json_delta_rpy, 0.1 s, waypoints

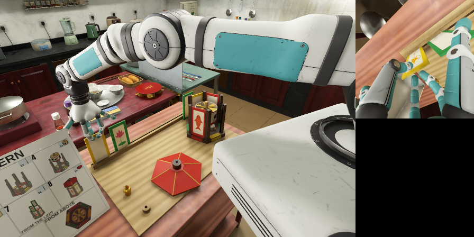R 642 458 170, 0 0 -100, -93 -36 0, 22, tips 0 -19 147, 109 -35 133, 11 15 147, -11 16 147, -112 -36 130. Base. Camera -47 360 642, 77 -29 -56, -38 -93 -3

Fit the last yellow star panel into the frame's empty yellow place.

{"arm": {"position": {"x": 0.3, "y": -0.3, "z": -6.9}, "rotation": {"roll": 0.1, "pitch": -0.1, "yaw": 0.0}, "thumb": {"thumb_x": 0.0, "thumb_y": -0.2, "thumb_z": 0.0}, "index": {"index_x": 4.6, "index_y": -1.7, "index_z": -4.8}, "middle": {"middle_x": 0.6, "middle_y": 0.6, "middle_z": 0.1}, "ring": {"ring_x": -0.5, "ring_y": 0.1, "ring_z": 0.3}, "little": {"little_x": 0.2, "little_y": 0.0, "little_z": 0.3}}, "base": {"forward": -0.4, "left": 0.0, "turn_left": 0.0}}
